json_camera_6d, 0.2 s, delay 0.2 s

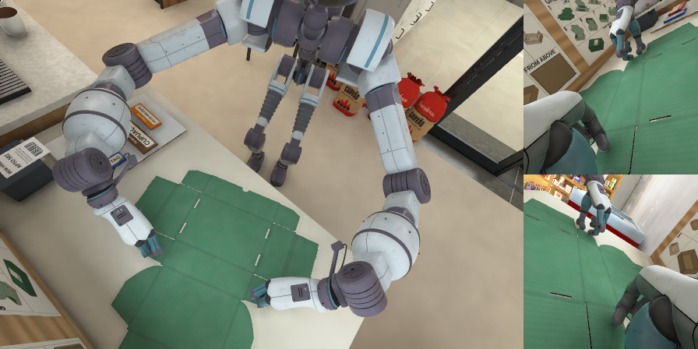R -308 184 694, -4 61 79, 67 60 -44, 18, tips 22 30 136, 26 81 135, 8 54 93. L 22 322 677, -34 50 80, 93 7 36, 15, tips 23 -32 135, 26 -81 135, 9 -54 93. Base. Camera 740, 16 -50 -85
{"right": {"position": [-0.308, 0.184, 0.694], "rotation": [0.741, -0.513, 0.434, 0.671, 0.600, -0.436], "gripper": 0.018, "thumb": [0.022, 0.030, 0.136], "index": [0.026, 0.081, 0.135], "middle": [0.008, 0.054, 0.093]}, "left": {"position": [0.022, 0.322, 0.677], "rotation": [-0.125, -0.863, 0.489, 0.932, 0.067, 0.357], "gripper": 0.015, "thumb": [0.023, -0.032, 0.135], "index": [0.026, -0.081, 0.135], "middle": [0.009, -0.054, 0.093]}, "base": [0.000, 0.000, 0.000]}

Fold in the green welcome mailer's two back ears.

{"right": {"position": [-0.292, 0.179, 0.675], "rotation": [0.743, -0.512, 0.430, 0.668, 0.597, -0.444], "gripper": 0.004, "thumb": [0.028, 0.037, 0.133], "index": [0.026, 0.082, 0.135], "middle": [0.008, 0.054, 0.094]}, "left": {"position": [0.015, 0.305, 0.658], "rotation": [-0.128, -0.865, 0.486, 0.929, 0.068, 0.365], "gripper": 0.003, "thumb": [0.026, -0.037, 0.133], "index": [0.026, -0.082, 0.135], "middle": [0.009, -0.054, 0.093]}, "base": [0.000, 0.000, -0.001]}
